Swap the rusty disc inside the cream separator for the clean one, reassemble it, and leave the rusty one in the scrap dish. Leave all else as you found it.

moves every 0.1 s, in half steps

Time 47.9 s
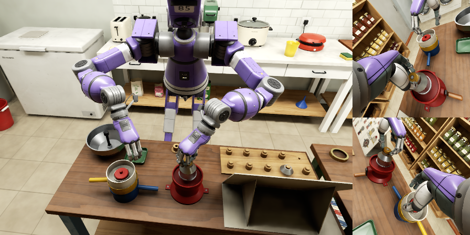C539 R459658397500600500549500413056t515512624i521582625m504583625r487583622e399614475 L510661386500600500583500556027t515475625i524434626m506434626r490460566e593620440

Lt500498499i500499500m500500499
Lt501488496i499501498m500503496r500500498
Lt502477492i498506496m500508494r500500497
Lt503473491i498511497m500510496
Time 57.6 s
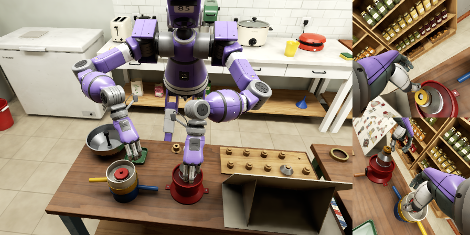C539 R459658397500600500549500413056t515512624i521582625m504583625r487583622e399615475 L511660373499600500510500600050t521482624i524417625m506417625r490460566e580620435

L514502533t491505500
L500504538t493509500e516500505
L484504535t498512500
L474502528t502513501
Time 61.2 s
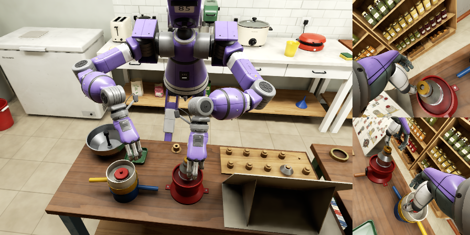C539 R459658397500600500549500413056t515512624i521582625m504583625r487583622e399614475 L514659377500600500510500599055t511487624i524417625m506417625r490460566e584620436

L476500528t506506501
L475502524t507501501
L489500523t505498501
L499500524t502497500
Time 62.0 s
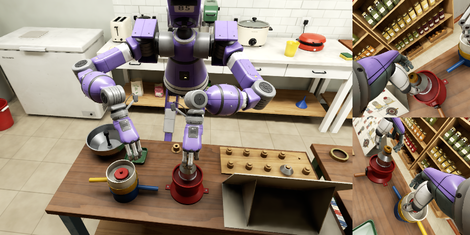C539 R459658397500600500549500413056t515512624i521582625m504583625r487583622e399614475 L510659386500600500510500599058t516490625i524417625m506417625r490460566e584622437

Lt499500500i500501501
L500500500t500495500i500507501m500506501
Lt500490499i500512500m500511500
Lt500489500i500512500m500512500
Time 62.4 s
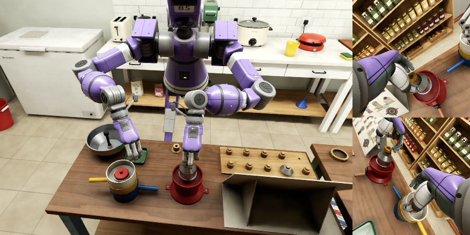C539 R459658397500600500549500413056t515512624i521582625m504583625r487583622e399614475 L510659386500600500510500599043t515483624i524426625m506425625r490460566e584622437

Lt500489500i500512500m500513500
Lt500490500i500505500m500505500
Lt500497500i500504500m500505500
Lt500496500m500501500
Lt500497499i499504499m500503499
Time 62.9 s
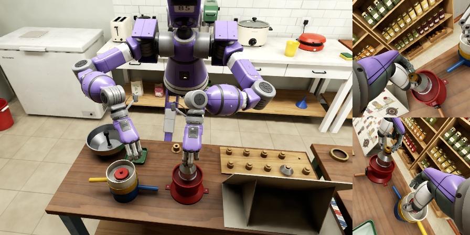C539 R459658397500600500549500413056t515512624i521582625m504583625r487583622e399614475 L510659386500600500510500599027t515475625i524434626m506433626r490460566e584622437

Lt500491498i499506499m500505498r500499498
Lt501486496i499508498m500508497r500500497
Li499507498
Lt501486497i499508498m500508498r500500497
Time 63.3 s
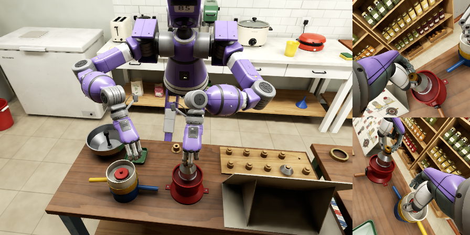C539 R459658397500600500549500413056t515512624i521582625m504583625r487583622e399614475 L510659386500600500510500599024t516473624i524436625m506434625r490460563e584622437

Lr500500497
hold
Lt501487496i499507498r500499497
L500498500t500489497i499505498m499506497
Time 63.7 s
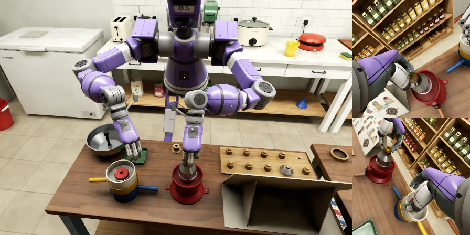C539 R459658397500600500549500413056t515512624i521582625m504583625r487583622e399614475 L510659386500600500510500599024t515474624i524436626m507435626r490460560e584622437

L500492500t500491498i499504499m500505498r500499497
L500492500t500492498
Lt501488497i499506499m500507498r500499498
Lt501486496i499507498
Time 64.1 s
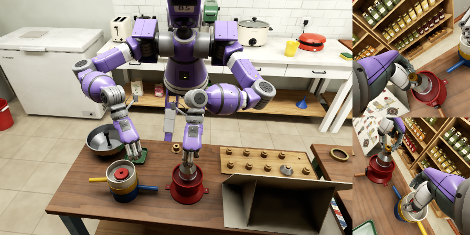C539 R459658397500600500549500413056t515512624i521582625m504583625r487583622e399614475 L510658386500600500510500599024t515474624i524436626m507435625r490458557e584621436

Lt501485496m499508497r500499499
L500498500t500487497r500499499
L504488504500504500500
L513474509500508500500
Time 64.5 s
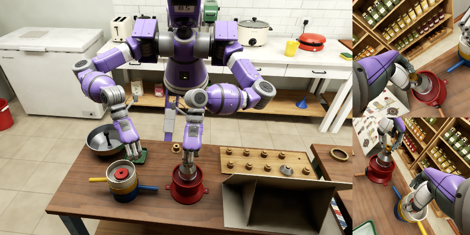C539 R459658397500600500549500413056t515512624i521582625m504583625r487583622e399614475 L511657387500600500511500599023t515474624i524437625m506435625r490457556e585621437

L527480520500516500500
L542498532500528500500
L553512541500536500500
L557514541500536500500e581488545
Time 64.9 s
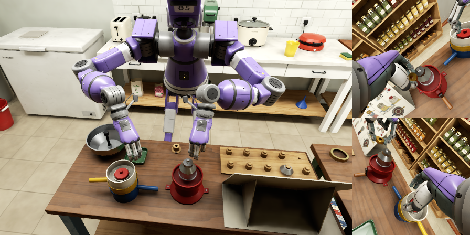C539 R459658397500600500549500413056t515512624i521582625m504583625r487583622e399614475 L517655392500600500526500597023t515474624i524437625m506435625r490457555e597620442

R514498497 L557514543500538500500e581486551
R536494494 L557514543502538500500
R563490488 L555528541502536500500
R583488483e543500447 L552546537500534500500
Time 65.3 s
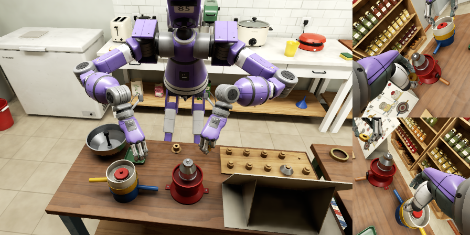C539 R466657395500600500549500413056t515512624i521582625m504583625r487583622e402615470 L531660402500600500555500583023t515474624i524437625m506435625r490457555e613617454

R595488482e555498441 L540570528502526500500
R599486482e561498440 L521592515502514500500
R601488480 L508606506
R601486480 L502608502
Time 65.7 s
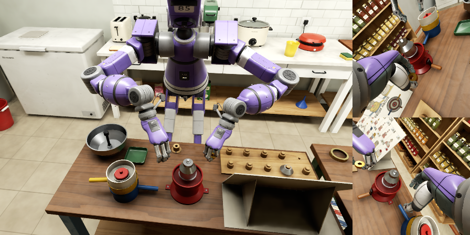C539 R488654391500600501549501413056t515512624i521582625m504583625r487583622e416615457 L537679406500600500565499576023t515474624i524437625m506435625r490457555e618622461

R599488482 L500600500
R597494482 L498594502
R575510485 L500570500
R548530491 L500548500
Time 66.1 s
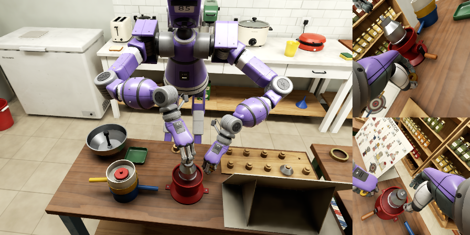C539 R506653388500600501549501413056t515512624i521582625m504583625r487583622e432616447 L537697406500600501565499576023t515474624i524437625m506435625r490457555e614631463

R524540497 L498530500
R508540498e504514502 L500522500
R502534500 L500516500
R500532500 L500516500e498500498
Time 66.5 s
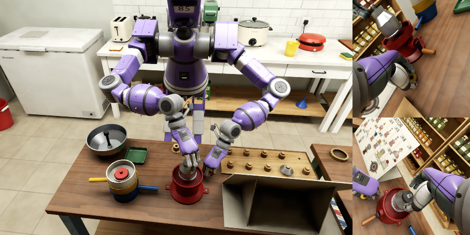C539 R511661387500600500549500413056t515512624i521582625m504583625r487583622e435619447 L537704406500600500565499576023t515474624i524437625m506435625r490457555e613633463

R500522500 L500512500
R500510500
L500508500500500500500
hold
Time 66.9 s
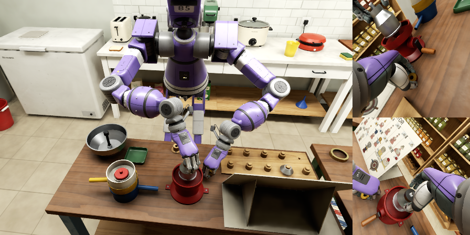C539 R511664387500600500549500413056t515512624i521582625m504583625r487583622e435621447 L537705406500600500565500576024t515475624i524437625m506435625r490457555e613633462

L500500500
hold
Lt500485496
hold
hold
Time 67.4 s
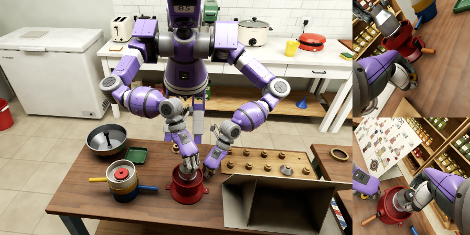C539 R511664387500600500549500413056t515512624i521582625m504583625r487583622e435621447 L537705406500600500565500576023t515474624i524437625m506435625r490457555e613633463

Rt500505500i500495500m500495500r500495500 Lt500492498i499503499m500504499
Rt500511500i500489500m500490500r500489500 Lt500499500i500501500m500501500
Rt500512500i500488500m500488500r500488500 Lt500501500i500499500m500499500
Rt500511500i500489500m500489500r500488500 Lt500502500i500498500m500498500
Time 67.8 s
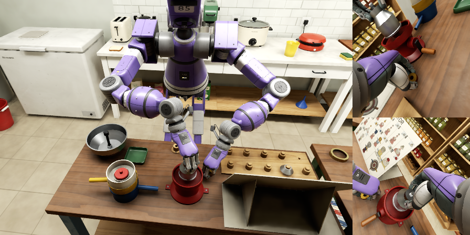C539 R511664387500600500549500413035t515521624i521571625m504572625r487572622e435621447 L537705406500600500565500576026t515476624i524436625m506434626r490457555e613633463

Rt500504500i500496500m500496500r500494500 Lt500502500i500498500m500498500
Rt500496500i500501500r500496500 Lt500503500i500497500m500497500
Rt501504499i500497499r500497500 Lt500508500i500491500m500491500r500501503
Rt501512497i499493498m500497499 Lt500510500i500490500m500490500r500503506
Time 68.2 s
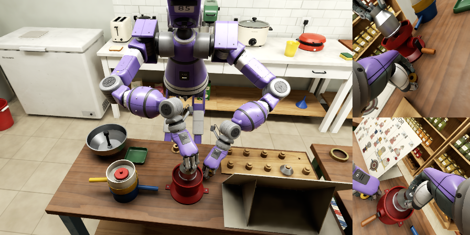C539 R511664387500600500549500413034t515522624i521570625m504570625r487566622e435621447 L537705406500600500565500576037t515481624i524430625m506428625r490458557e613633463

Rt501517496i499490498m500496499 Lr500503507
Rm500495499 Lt500501500i500496500m501495500r500502506
Rt501515497i500490498m500494499r500499500 Lt500497500r500500505
hold
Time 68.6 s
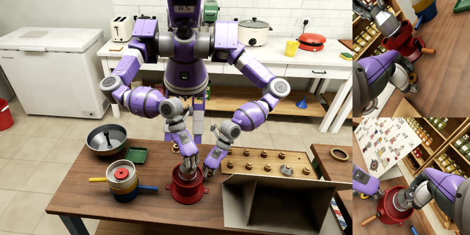C539 R511664387500600500549500413031t515523624i521570625m504570625r487565622e435621447 L537705406500600500565500576047t515485624i524424625m506422625r490460564e613633463

Ri500490498
Lm501500500
Lm500501500
hold
hold
Lm500501500
Lm500501500
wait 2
R500484500 L500490500
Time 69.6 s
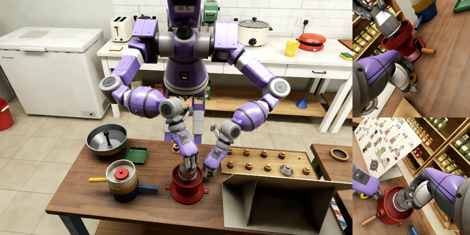C539 R511664387500600500549500413031t515523624i521569625m504569625r487564622e435621447 L537705406500600500565500576044t515483624i524424625m507423625r490460566e613633463

R500466500 L500478500
R500446500 L502472500
R500430500 L502474502
R500416500
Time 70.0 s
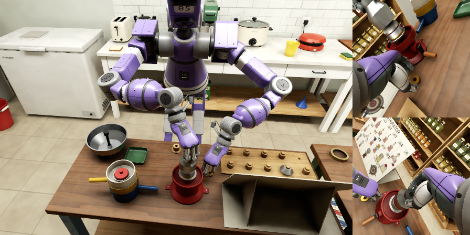C539 R511651387500600500549500413031t515523624i521569625m504569625r487564622e435616446 L537699406500600500565500576044t515483624i524424625m507423625r490460566e614631463

R494418504 L500496500
R463440514e466468508
R429468526e434482528
R408492536e416498543
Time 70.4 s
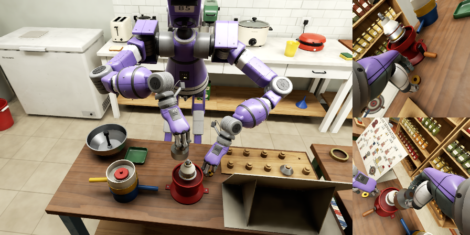C539 R501640391500600500549500413031t515523624i521569625m504569625r487564622e427609448 L537699406500600500565500576044t515483624i524424625m507423625r490460566e614630463

R402504538e415506553
R400510538e414506563
R402510538
R398510540 L500500500
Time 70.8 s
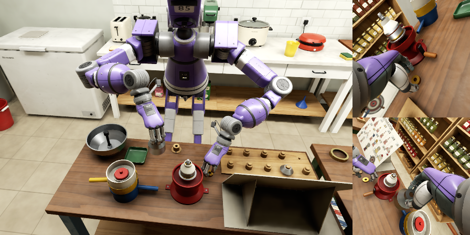C539 R481642398500600500549500413031t515523624i521569625m504569625r487564622e409610461 L537699406500600500565500576044t515483624i524424625m507423625r490460566e614630463

R400508540
R402510538
R400510538
R400510538
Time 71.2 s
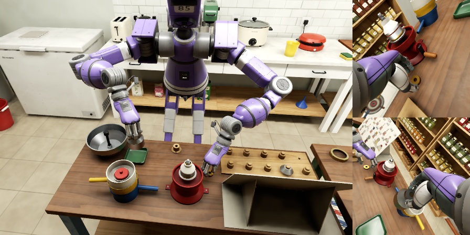C539 R457645408500600500549500413031t515523624i521569625m504569625r487564622e395610480 L537699406500600500565500576044t515483624i524424625m507423625r490460566e614630463

R400510538
R400508540
R400508540
R400508538
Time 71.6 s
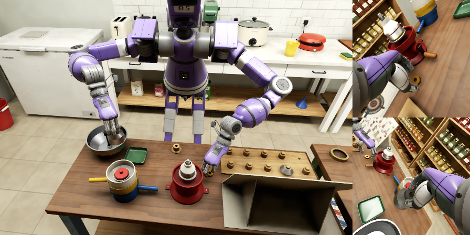C539 R435647417500600500549500413031t515523624i521569625m504569625r487564622e387606499 L537699406500600500565500576044t515483624i524424625m507423625r490460566e614630463

R400510538
R400510538
R400510538
R402508538
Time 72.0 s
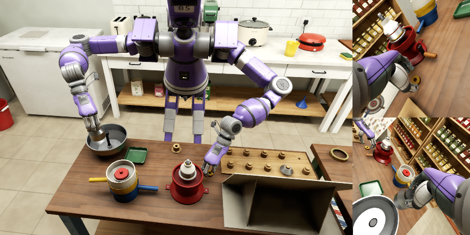C539 R413649425500600500549500413031t515523624i521569625m504569625r487564622e384599516 L537699406500600500565500576044t515483624i524424625m507423625r490460566e614630463

R410508536
R433506526
R455504517
R477502509
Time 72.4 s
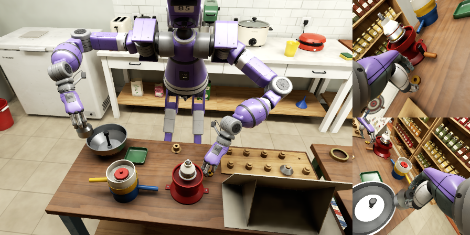C539 R400650430500600500549500413031t515523624i521569625m504569625r487564622e384595523 L537699406500600500565500576044t515483624i524424625m507423625r490460566e614630463

hold
hold
hold
R500500500
L500496500t500503500i500497500m500497500
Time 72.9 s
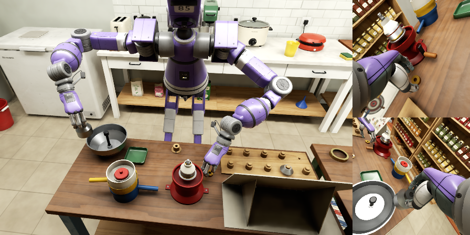C539 R399650430500600500549500413031t515523624i521569625m504569625r487564622e384595523 L537699406500600500565500576044t515483624i524424625m507423625r490460566e614630463

L500476502t500508500i500492500m500492500
L500450502t500510500i500490500m500490500
L500424504
L502404506
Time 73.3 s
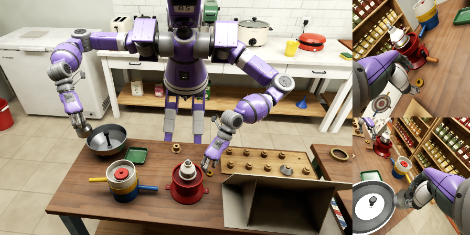C539 R399650430500600500549500413031t515523624i521569625m504569625r487564622e384595523 L537689407500600500565500576063t515492624i524414625m507414625r490460566e616626463

L500394506
L498394504e511450489
L492396496e503456482
L479402487
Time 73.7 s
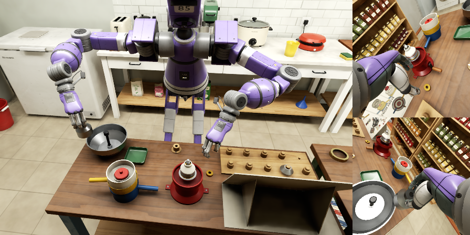C539 R399650430500600500549500413031t515523624i521569625m504569625r487564622e384595523 L536665407500600500565500576065t515493624i524413625m507413625r490460566e619616461

L454428467
L432452444500500502500
L420476433
L418496433498500500500
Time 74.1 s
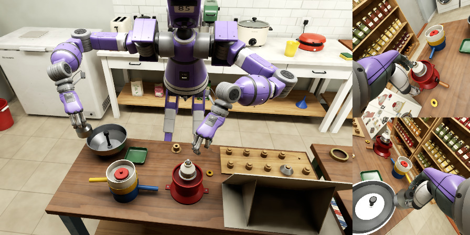C539 R399650430500600500549500413031t515523624i521569625m504569625r487564622e384595523 L523654397499600500565500576065t515493624i524413625m507413625r490460566e607616448

Rm501494498 L426520440
L443540451e442516469
L468558472498500502500
L490564493
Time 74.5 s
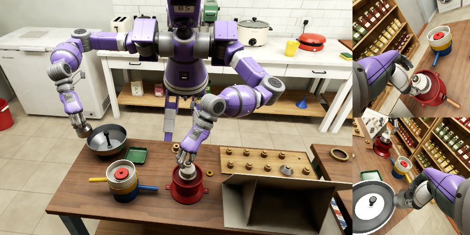C539 R399650430500600500549500413031t515523624i521569625m505569625r487564622e384595523 L511661386499600500565501576065t515493624i524413625m507413625r490460566e593620440

L500558502
L502538500
L502528500498500500500
L500524502
